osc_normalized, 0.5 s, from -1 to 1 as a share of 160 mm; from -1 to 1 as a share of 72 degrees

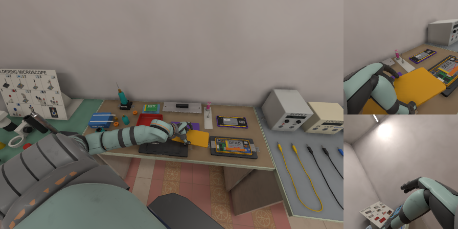R 296 -393 159, 100 6 8, 2 -93 36, 81, tips 13 -10 103, 18 89 104, 3 90 105. L 411 210 97, 19 -50 -84, -94 -35 0, 42, tips 14 -4 101, 11 -80 99, 5 -38 53. Base. Head 37 45. Camera 98 49 658, 50 42 -76, 60 -80 -5

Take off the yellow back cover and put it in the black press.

[-0.004, 0.004, 0.003, 0.000, 0.000, 0.000, -1.00, 0.000, 0.000, 0.000, 0.000, 0.000, 0.000, 0.000, 0.000, 0.000, -0.362, 0.564, -0.067, -0.002, -0.003, -0.061, 0.32, 0.000, 0.000, 0.000, 0.000, 0.000, 0.000, 0.000, 0.000, 0.000, 0.000, 0.000, 0.000, 0.000, 0.000]
